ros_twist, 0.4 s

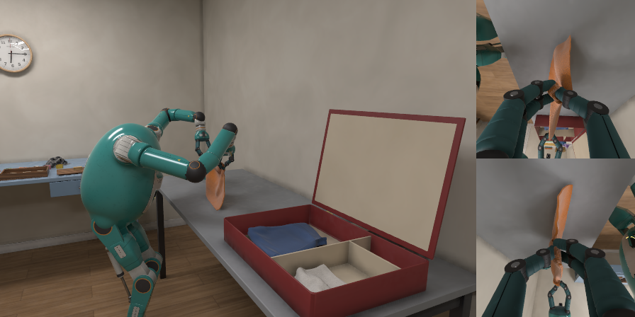R 478 -23 236, -13 52 -85, -93 -35 -7, 0, tips 0 -3 142, 12 4 144, -12 8 146. L 368 259 244, 14 -35 -93, 93 37 0, 0, tips 0 7 143, 12 -7 144, -12 -7 145. Base. Camera 460 -1800 608, 5 98 -18, 100 -5 0

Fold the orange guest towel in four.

right_twist: {linear: {x: 0.067, y: 0.025, z: -0.033}, angular: {x: -0.02, y: 0.00, z: 0.01}}
right_gripper: {position: 0.000}
right_thumb: {thumb_x: 0.000, thumb_y: 0.000, thumb_z: 0.000}
right_index: {index_x: 0.000, index_y: 0.000, index_z: 0.000}
right_middle: {middle_x: 0.000, middle_y: 0.000, middle_z: 0.000}
left_twist: {linear: {x: 0.067, y: 0.027, z: -0.032}, angular: {x: 0.00, y: 0.00, z: 0.00}}
left_gripper: {position: 0.000}
left_thumb: {thumb_x: 0.000, thumb_y: 0.000, thumb_z: 0.000}
left_index: {index_x: 0.000, index_y: 0.000, index_z: 0.000}
left_middle: {middle_x: 0.000, middle_y: 0.000, middle_z: 0.000}
cmd_vel: {linear: {x: 0.000, y: 0.000}, angular: {z: 0.000}}
